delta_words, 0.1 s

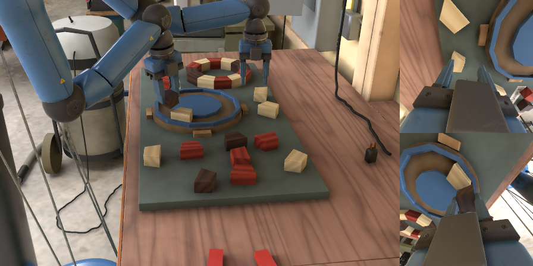R -92 544 1220, 9 99 9, -78 12 -61, 38. L 164 558 1366, 1 100 -1, -100 1 5, 57. Base. Camera 657, 0 48 88, 100 1 0

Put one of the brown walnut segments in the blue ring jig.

R right 1 down 1 away 12 cw 1 tipleft 1 close 9 L right 19 down 5 away 15 tipaway 1 cw 6 B500500500
